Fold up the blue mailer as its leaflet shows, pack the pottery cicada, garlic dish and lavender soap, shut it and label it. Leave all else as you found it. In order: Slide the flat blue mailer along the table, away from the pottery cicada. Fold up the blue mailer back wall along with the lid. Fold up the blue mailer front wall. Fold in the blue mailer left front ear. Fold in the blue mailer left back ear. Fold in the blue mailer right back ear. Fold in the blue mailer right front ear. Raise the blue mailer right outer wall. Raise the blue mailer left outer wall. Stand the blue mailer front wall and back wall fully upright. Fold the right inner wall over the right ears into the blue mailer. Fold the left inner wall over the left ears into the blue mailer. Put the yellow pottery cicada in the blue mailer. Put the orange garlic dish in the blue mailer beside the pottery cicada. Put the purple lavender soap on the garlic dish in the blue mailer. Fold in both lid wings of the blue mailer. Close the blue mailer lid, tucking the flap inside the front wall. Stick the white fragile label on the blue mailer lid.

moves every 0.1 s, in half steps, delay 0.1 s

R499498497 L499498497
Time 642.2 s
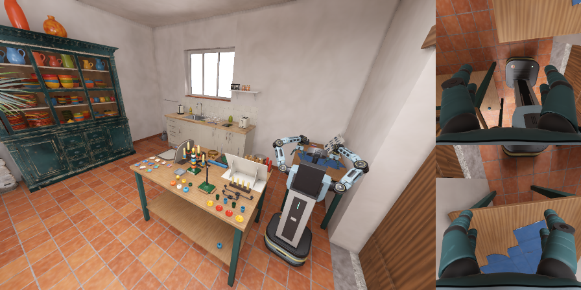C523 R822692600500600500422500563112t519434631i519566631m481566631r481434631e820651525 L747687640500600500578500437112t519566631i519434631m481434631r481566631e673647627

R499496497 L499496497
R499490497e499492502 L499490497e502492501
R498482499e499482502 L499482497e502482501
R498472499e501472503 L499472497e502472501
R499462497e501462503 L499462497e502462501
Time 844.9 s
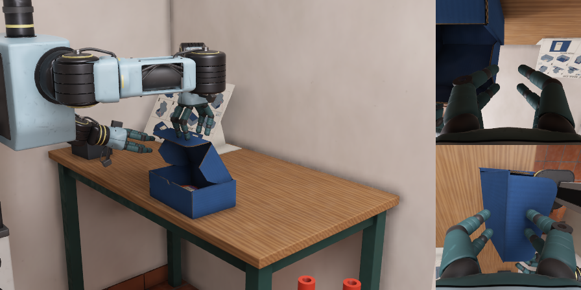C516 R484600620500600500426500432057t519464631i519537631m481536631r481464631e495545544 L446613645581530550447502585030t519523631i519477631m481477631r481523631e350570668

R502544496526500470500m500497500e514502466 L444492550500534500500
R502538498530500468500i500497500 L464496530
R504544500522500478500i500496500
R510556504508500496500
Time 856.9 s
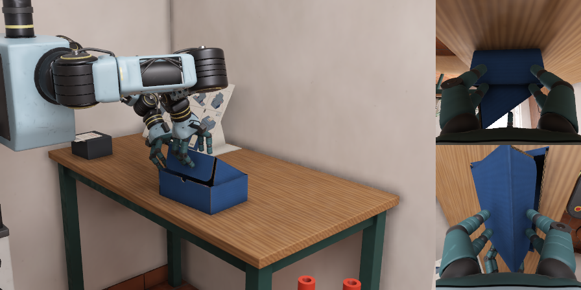C516 R486618626528593525431537438056t519463631i519536632m481537631r481464631e495544543 L467634657544576453573499568070t519543631i519458631m481456631r481545631e381549668

R504530498488496514500
R496532492498498504500i500499499
R488526486 Lr500496501
R482518482500500500500m500496500
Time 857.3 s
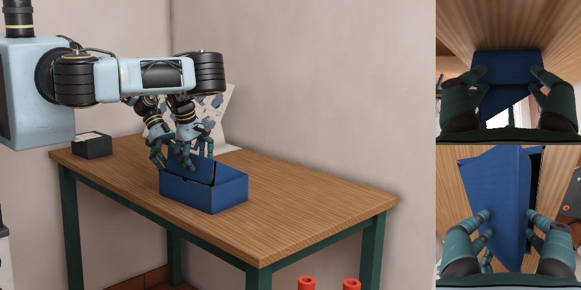C516 R487622626520596519430528434055t519463631i519535631m481536631r481464631e494546545 L467634657545576453573499568070t519543631i519458631m481457631r481545631e381549668

R482512482490500512500t500501500
R484508482480500522500i500499500 Lr500495500
R486510486476500526500t500504500i500494500m500494500r500507500
R486516486476500526500t500506499i500491499m500493499r500510499
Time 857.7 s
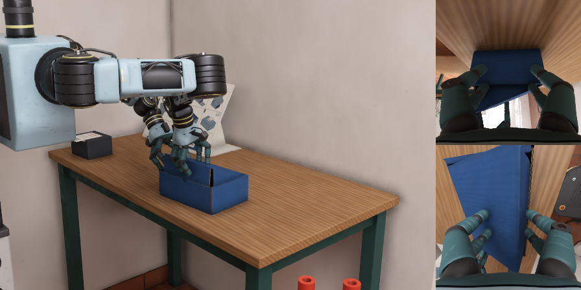C516 R484625623516598515429522433057t519461631i519535631m481534631r481462631e495548544 L468634657545576453573499568070t519543631i519458631m481457631r481544631e381549668

R486526488480500522500t500508499m500493499r500512499
R488532488482500518500t500509499i500493499m500493499r500512498 Lr500495501
R492524492t500504500i500498500m500497500r500507499
R496514494494500506500t500495500i500509501m500509501r500494500 Lr500494501
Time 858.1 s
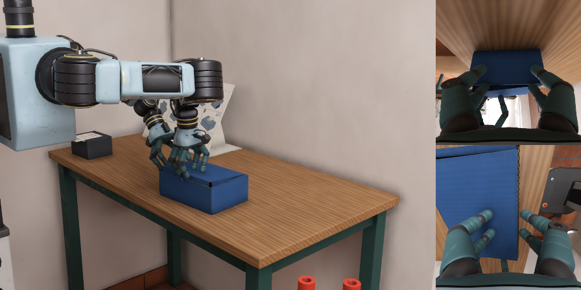C516 R482629621503600503427504431041t519469630i519526630m481526630r481470630e493551547 L468634657545576453573499568070t519543631i519458631m481457631r481544631e381549668

Rt500493501i500511501m500511501r500490501
Rt500492501i500509501r500491501
Rt500494501r500494501
Lr500493501
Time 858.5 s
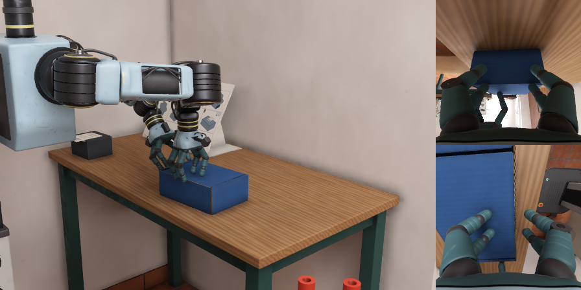C516 R481630620500600500427500431053t519465631i519534631m481534631r481466631e492552548 L467634657545576453573499568070t519543631i519458631m481457631r481545631e381549668

R504484498500496500500t500511500i500488500m500488500r500511500 L496484498t500488500i500512500m500512500r500487500
R508454492500490500500m500488500r500512500 L494444500500500502500r500488500
R520440478500470500500t500512500i500488500m500488500r500512500 L480420522512500494500t500489500i500512500m500512500r500489500e454456518
R532452456500442500500t500506500i500495500m500495500r500506500 L454426556528500484500t500489500i500512500m500512500r500488500e412456524
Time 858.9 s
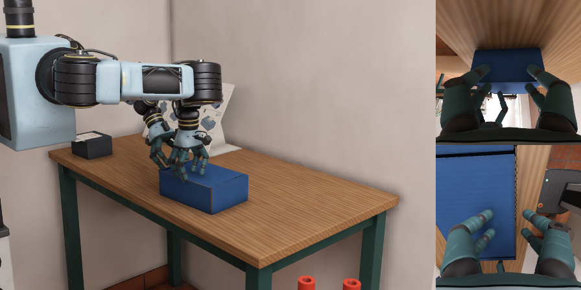C516 R482628620500600500429500430041t519471631i519528631m481528631r481471631e493551547 L467631658544577453573499568054t519535631i519465631m481464631r481536631e380547669

R546472440500418500500t500511496i500484495m500484495r500516495 L430452590544498474500t500496499i500506499m500505499r500494499e384474524
R554488434500406500500t500505500i500495500m500496500r500505500e524486438 L416472614554498468500t500487497i500519495m500518495r500481495e368494518
R558494432500400500500t500503499i500497499m500497499r500504499 L412484624558498464500t500497499i500503499m500503499r500496499e360512508
R558496432500400500500t500510497i500486495m500486495r500515495 L410486628562498462500t500489497i500516495m500516495r500484495e364522498
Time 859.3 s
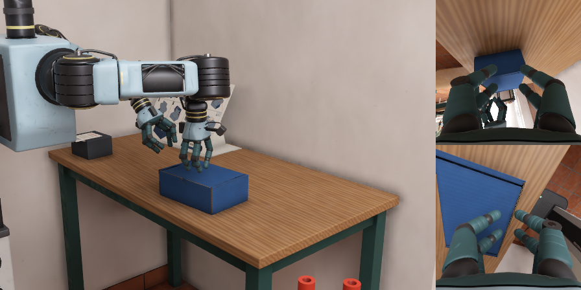C516 R489622612500600500462500407018t519482630i519516629m481516629r481484629e497547538 L458621671554579471571476566032t519525630i519477630m481475630r481525630e362541673

R558498430500398500500t500499501i500501501m500501501r500499501 L406490628562496462500t500502501i500495502m500497502r500503502
R558496430500398500500t500506498i500490497m500490497r500510497 L406490626562496462500i500495502
R556496434498404500500t500496502i500508503m500507503r500492503 L412490620560496464500t500505502
R550496440498414500500 L420492610554496468500
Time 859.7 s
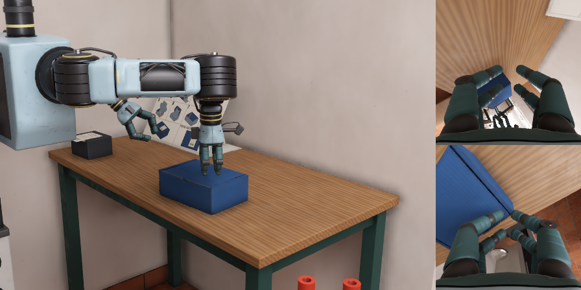C516 R499621601500600501521501402010t519485630i519511629m481512629r481488629e500546526 L443619694572570499560439551024t519521630i519481630m481481630r481519630e339545671

R546498446500422500500t500496502 L428494602550496472500
R542498450500426500500 L430496596546496474500
R542498450500428500500 L432494594546496474500
R542496450500428500500 L434494590544496474500
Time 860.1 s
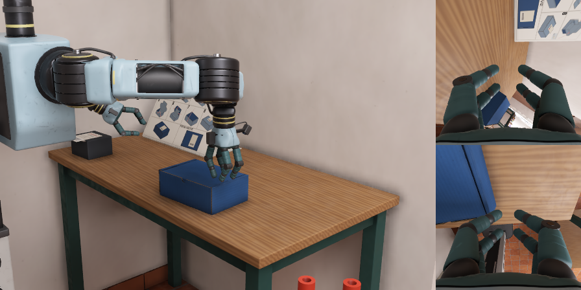C516 R507621591500600500564500423019t519482631i519517631m481517631r481483631e501545517 L430618712583553519547417531030t519523631i519477631m481478631r481522631e327553666

R546496446500422500500 L450494568534496480500
R550496440500412500500 L472494540
R556496434500404500500 L490496514
R558496430500400500500
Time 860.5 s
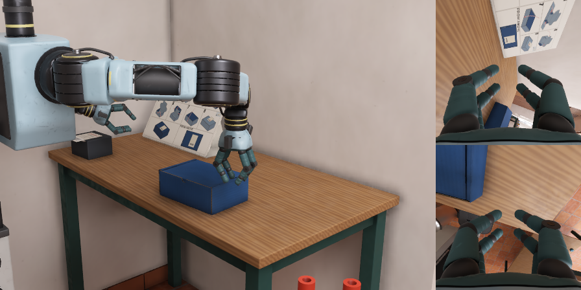C516 R515620583500600500592500460019t519482631i519518631m481517631r481482631e501545509 L421617725587539529537408514030t519523631i519477631m481478631r481523631e323559663

R558496428500400500500
R556496430500402500500e494494458
R542498448500426498500
R524498472500456498500
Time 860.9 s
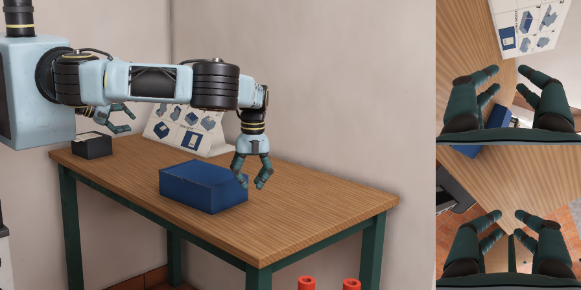C516 R525620571499600500599501517019t519482631i519518631m481517631r481482631e500545501 L421617726587538530536408513030t519523631i519477631m481478631r481523631e323559663

hold
hold
hold
hold
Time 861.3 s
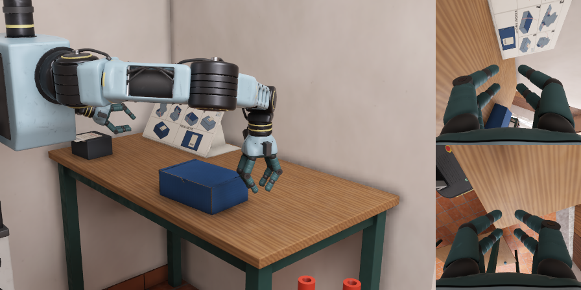C516 R528619568500600500594500535019t519482631i519518631m481517631r481482631e499545499 L421617726587538530536408513030t519523631i519477631m481478631r481523631e323559663

hold
hold
R496498498 L498498494
R496498496 L496498494
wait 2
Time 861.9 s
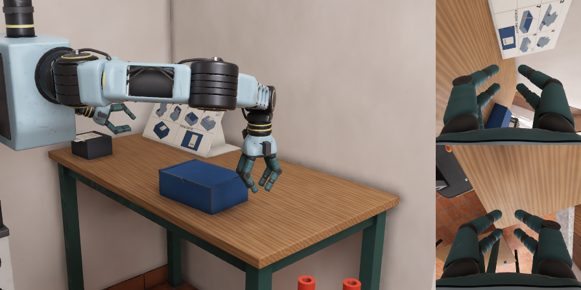C516 R528619568500600500594500535019t519482631i519518631m481517631r481482631e499545499 L421617725587538530536408513030t519523631i519477631m481478631r481523631e323559663

hold
hold
B500499504
B501497516
L498498496502500500500 B502494532
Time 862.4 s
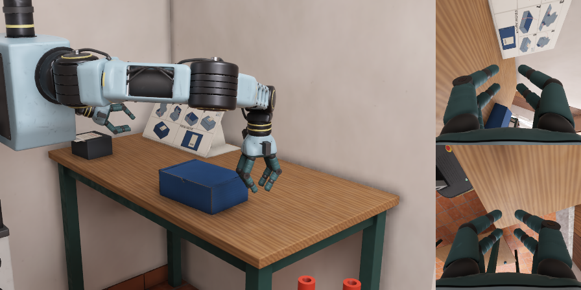C516 R528619568500600500593500536019t519482631i519518631m481517631r481482631e500545499 L420617725587538530536408513030t519523631i519477631m481478631r481523631e323559662

B502491547
L500498498 B502488558
B503486565
B504486569
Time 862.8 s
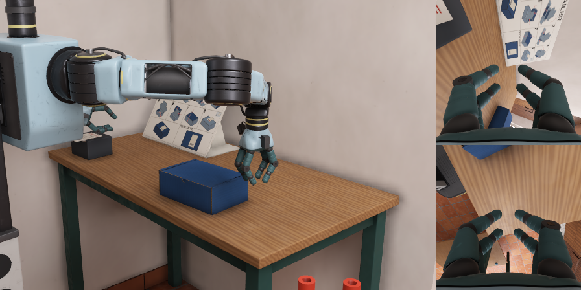C516 R527619585500600500588500548019t519482631i519518631m481517631r481482631e508545513 L400617727583538542534407517030t519523631i519477631m481478631r481523631e311559652

B503487569
B503487565
B503489556
B502491545
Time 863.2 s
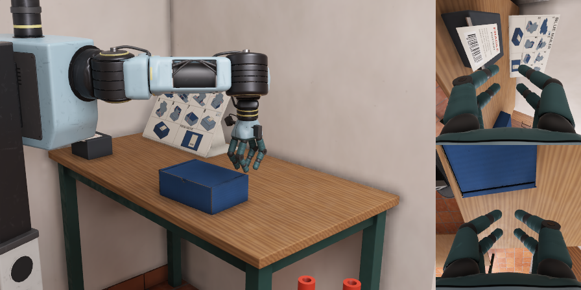C516 R522619610500600500576500565019t519482631i519518631m481517631r481482631e518545536 L368617724572538558530407523030t519523631i519477631m481478631r481523631e296559632

B501494531
B501497515
hold
hold
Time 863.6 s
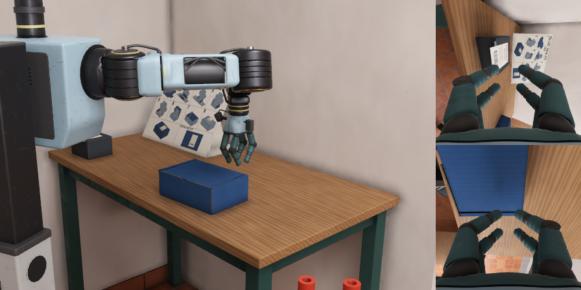C516 R517619622500600500569500572019t519482631i519518631m481517631r481482631e521545548 L353616720566538565527407526030t519523631i519477631m481478631r481523631e291559621

hold
hold
L510534504508500492500
L518568514516498484500
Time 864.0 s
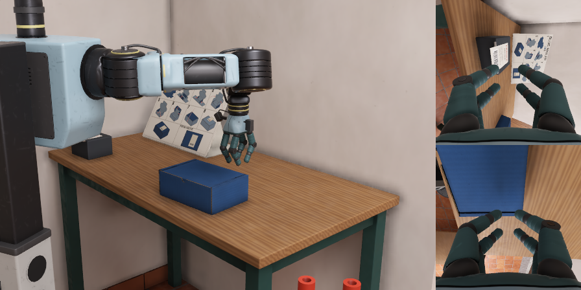C516 R517619622500600500570500572019t519482631i519518631m481517631r481482631e521545548 L353617720566538565527407526030t519523631i519477631m481478631r481523631e291559622

L524592524520496480500
L526592528520494480500
L534574534516494484500
L544550540512496488500
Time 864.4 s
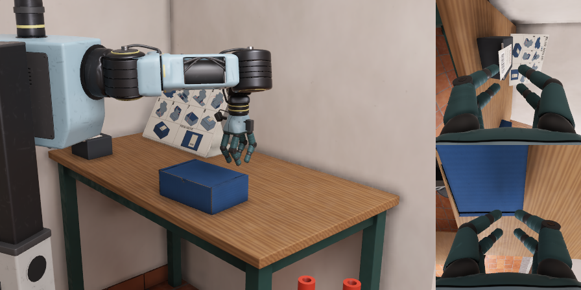C516 R517619622500600500570500572019t519482631i519518631m481517631r481482631e521545548 L357629724569525568518403517030t519523631i519477631m481478631r481523631e300576623

L548524542
L542508536
L528500522
hold
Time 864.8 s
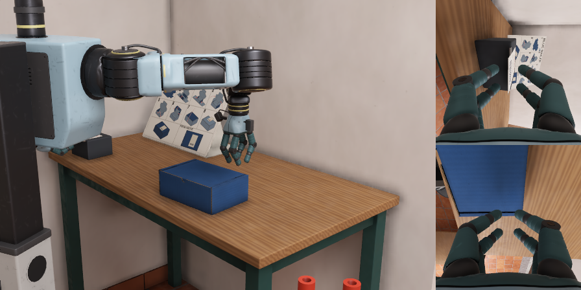C516 R517619622500600500570500572019t519482631i519518631m481517631r481482631e521545548 L364635731569518570512402512030t519523631i519477631m481478631r481523631e314585628

hold
hold
hold
hold
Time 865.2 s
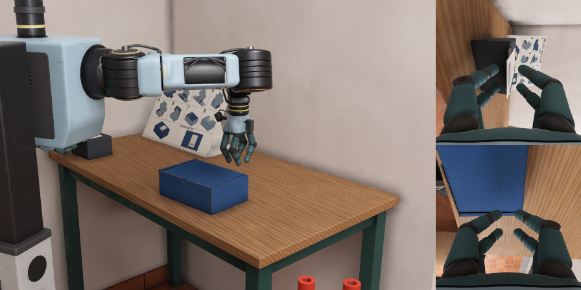C516 R517619622500600500570500572019t519482631i519518631m481517631r481482631e521545548 L365635732569518570513402512030t519523631i519477631m481478631r481523631e315585629

Rt500505500i500496500m500496500r500504500 Lt500495500i500504500m500504500r500495500
hold
Rt500505500i500496500r500504500 Lt500495500i500505500m500504500r500495500
Rt500505500i500496500m500496500r500504500 Lt500495500i500504500m500504500r500495500
Rt500505500i500496500m500496500r500504500 Lt500495500i500504500m500504500r500495500
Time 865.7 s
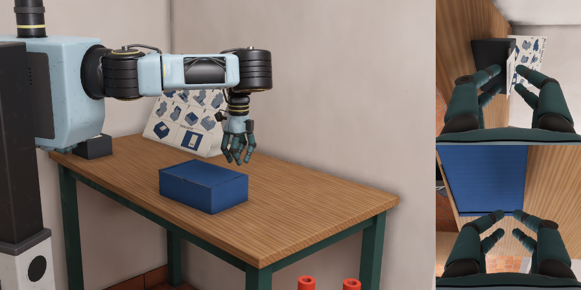C516 R517619622500600500570500572011t519487631i519514631m481514631r481486631e521545548 L366635732569518570513402513022t519518631i519481631m481481631r481518631e315585629

Rt500505500i500496500m500496500r500504500 Lt500495500i500504500m500504500r500495500
Rt500505500i500496500m500496500r500504500 Lt500495500i500504500m500504500r500495500
Rt500504500i500496500m500496500r500504500 Lt500495500i500504500m500504500r500495500
Rt500503500i500496500m500496500r500504500 Lt500495500i500504500m500504500r500495500
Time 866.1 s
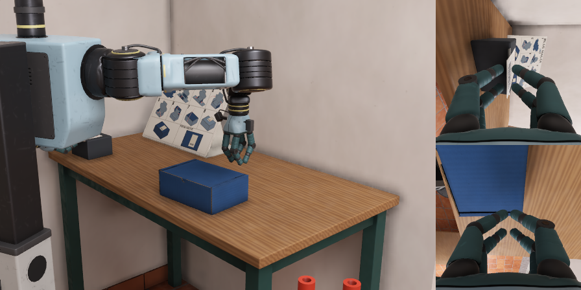C516 R517619622500600500570500572001t519493631i519510631m481510631r481490631e521545548 L365635732569518570513402513011t519512631i519485631m481485631r481513631e315585629

Ri500496500m500496500r500505500 Lt500495500i500504500m500504500r500495500
Ri500499500m500499500r500501500 Lt500495500i500504500m500504500r500495500
Rt500505498i500494498m500496498r500505498 Li500504500m500504500r500496500
Rm500495498 Lt500501500i500504500m500504500r500497500
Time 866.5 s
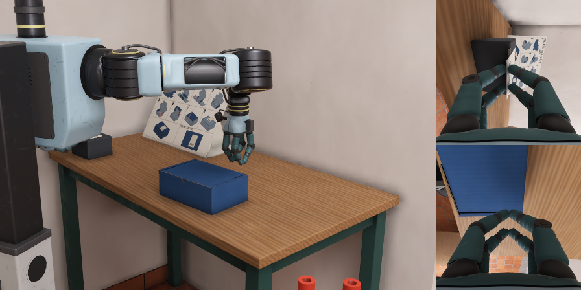C516 R517619622500600500570500572000t519494632i519508632m481507631r481493631e521545548 L365635732569518570513402513001t519507631i519490631m481490631r481507631e315585629

Lt500501500i500499500m500505500r500500499
Lt500496498i500504498m500504498r500495497
Lt500490496i500511495m500510495r500487494
Lt500486493i500518491m500517490r500480490
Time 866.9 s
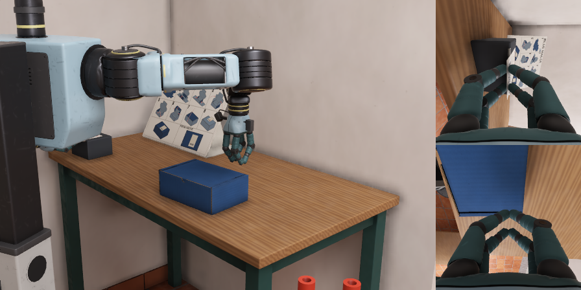C516 R517619622500600500570500572000t519496631i519508631m481506631r481493631e521545548 L365635732569518570513402513000t519507631i519491631m481493631r481507631e315585629

Rt500503498 Li500518491m500518490r500480490
Ri500495497 Lr500482490
hold
Rm500496498
Ri500496498
hold
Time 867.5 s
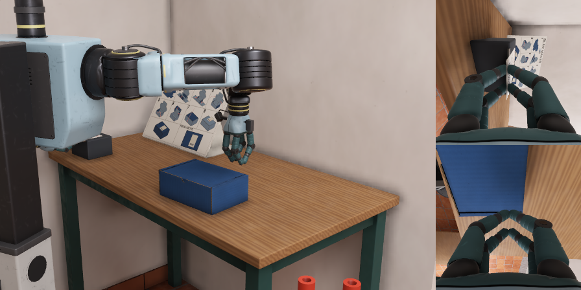C516 R517619622500600500570500572000t519495631i519508631m481506631r481493631e521545548 L366635732569518570513402512000t519504630i519493630m481493630r481505631e316585629

Rt500502499 Le510516492
Rr500504498 Le514526484
Le520534480
Le522534482
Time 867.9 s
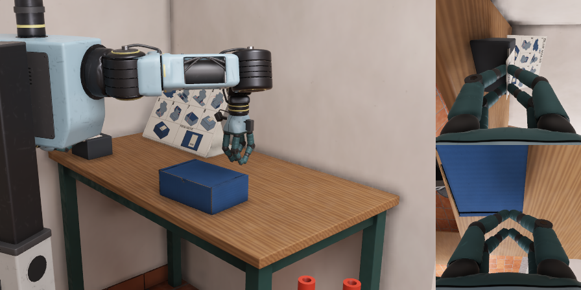C516 R517619622500600500570500572000t519495631i519508631m481506631r481494631e521545548 L366635732569518570513402512000t519504630i519493630m481493630r481505631e316587628

Rm500497498 Le526534482
Le530532484
Le534532484
L498500496e534528486
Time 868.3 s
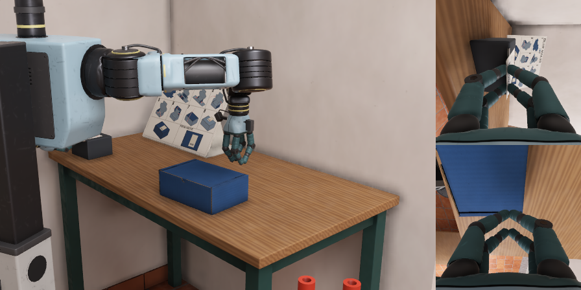C516 R517619622500600500570500572000t519495631i519508631m481507630r481494631e521545548 L366635732569518570512402512000t519504630i519493630m481493630r481505631e320592625

L492496492e518522484
L486492484e494514480
L474484474
L462474460
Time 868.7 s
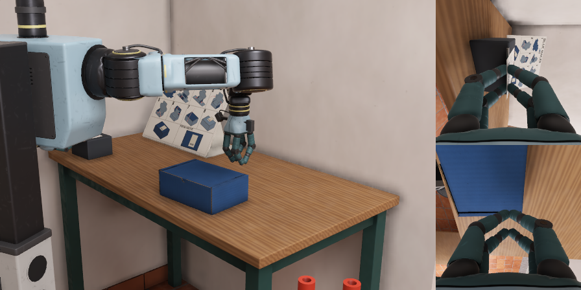C516 R518620623500600500570500572000t519495631i519508631m481507630r481494631e521545548 L365635732569518570513402513000t519504630i519493630m481493630r481505631e323597622

L448460448
Rt500502499 L442454440
L438450436
Ri500497499 L438448432
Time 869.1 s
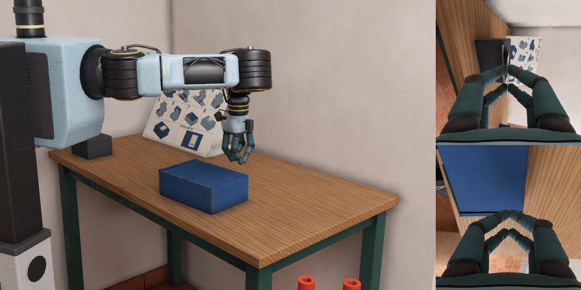C516 R517619622500600500570500572000t519495631i519508631m481507630r481494631e521545548 L356628723568518571513402513000t519504630i519493630m481493630r481505631e312596612

L440446430
L450450428502500498500
Ri500497498r500503498 L488460430502498498500
L530472434
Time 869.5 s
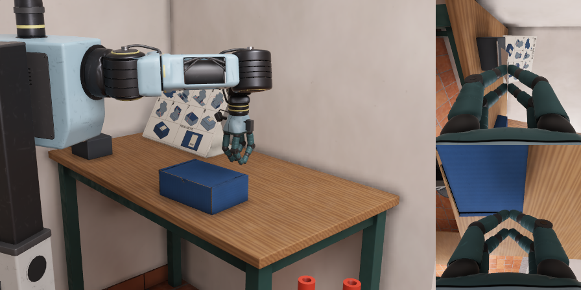C516 R517619622500600500570500572000t519495631i519508631m481507630r481494631e521545548 L346620711568518571513402513000t519504630i519493630m481493630r481505631e299592600

L568484436502496500500
Rm500497499r500503499 L592492438500494500500
L602496436500494498500
L606496436500494498500
